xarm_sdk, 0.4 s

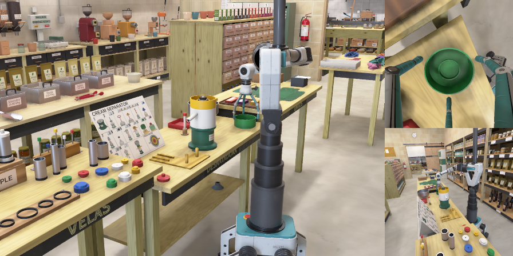R 123 -659 66, 0 0 -100, -15 99 0, 154, tips 0 -83 200, 73 42 200, -72 42 200. Base. Camera 128 1944 773, 12 -95 -29, -99 -13 0
arm.set_servo_cartesian([122.7, -659.4, 66.3, 179.9, -0.1, -171.4])
arm.set_gripper_position(749)
arm.move_thumb(0.0, -82.9, 199.5)
arm.move_index(72.9, 42.1, 200.0)
arm.move_middle(-72.2, 41.9, 199.8)
base.move(0.0, 0.0, 0.0)

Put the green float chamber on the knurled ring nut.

arm.set_servo_cartesian([122.8, -657.7, 40.6, 180.0, -0.1, -171.4])
arm.set_gripper_position(687)
arm.move_thumb(0.0, -74.2, 199.5)
arm.move_index(67.6, 38.7, 200.0)
arm.move_middle(-67.9, 39.2, 199.8)
base.move(0.0, 0.1, 0.0)
